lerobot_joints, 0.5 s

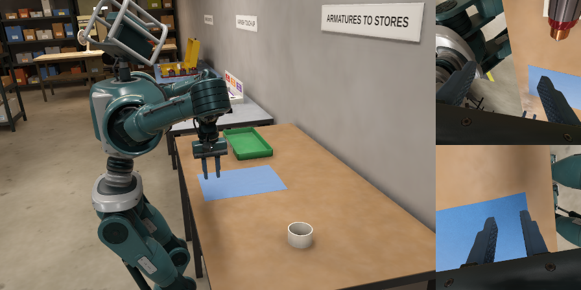R joints 122 45 -125 142 -86 66 0, 276 -165 96, 1 -1 -100, -100 0 -1, 30. L joints 39 69 -28 123 -58 104 130, 274 237 167, -40 -46 -79, 90 -34 -26, 79. Torso joints 419. Base. Camera 131 -1278 633, 14 92 -36, 98 -18 -6
{"right_j1.pos": 121.7, "right_j2.pos": 45.1, "right_j3.pos": -125.3, "right_j4.pos": 142.4, "right_j5.pos": -85.5, "right_j6.pos": 66.4, "right_j7.pos": -0.4, "right_grip.pos": 28, "left_j1.pos": 39.4, "left_j2.pos": 69.2, "left_j3.pos": -28.0, "left_j4.pos": 123.3, "left_j5.pos": -57.7, "left_j6.pos": 103.6, "left_j7.pos": 129.7, "left_grip.pos": 72, "t1.pos": 418.6, "forward.pos": 0.0, "left.pos": 0.0, "turn_left.pos": 0.0}

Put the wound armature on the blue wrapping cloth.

{"right_j1.pos": 121.7, "right_j2.pos": 45.1, "right_j3.pos": -125.3, "right_j4.pos": 142.4, "right_j5.pos": -85.5, "right_j6.pos": 66.4, "right_j7.pos": -0.3, "right_grip.pos": 28, "left_j1.pos": 38.1, "left_j2.pos": 70.2, "left_j3.pos": -37.9, "left_j4.pos": 134.3, "left_j5.pos": -97.3, "left_j6.pos": 101.5, "left_j7.pos": 145.4, "left_grip.pos": 72, "t1.pos": 418.6, "forward.pos": -0.1, "left.pos": -0.2, "turn_left.pos": 0.0}
